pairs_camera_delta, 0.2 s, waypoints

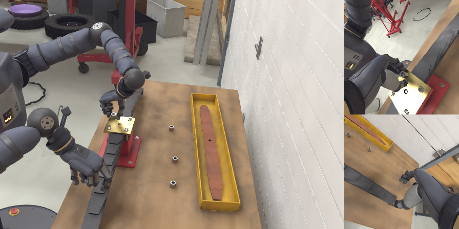R -226 189 965, -9 84 53, 99 13 -4, 61, tips 15 9 125, 24 85 126, 6 85 126, -10 40 66, -22 39 60. L -226 2 1361, -8 85 53, 85 33 -40, 25, tips 15 -27 124, 24 -68 125, 6 -67 125, -10 -41 58, -22 -40 52. Base. Camera 892, 8 -84 -53

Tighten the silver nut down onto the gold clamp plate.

R: position x=+0 y=+0 z=+0 rotation rx=+0.1 ry=+0.1 rz=-0.3 thumb thumb_x=+0 thumb_y=+0 thumb_z=+0 index index_x=+0 index_y=-1 index_z=+0 middle middle_x=+0 middle_y=+0 middle_z=+0 little little_x=+1 little_y=-1 little_z=-2 | L: position x=+0 y=+0 z=+1 rotation rx=+2.3 ry=-23.2 rz=-14.6 grip=+1 thumb thumb_x=+0 thumb_y=+1 thumb_z=+0 index index_x=+0 index_y=+1 index_z=+0 middle middle_x=+0 middle_y=-1 middle_z=+0 ring ring_x=+0 ring_y=+1 ring_z=+7 little little_x=+1 little_y=+1 little_z=+6 | base forward=+0 left=+0 turn_left=+0.0
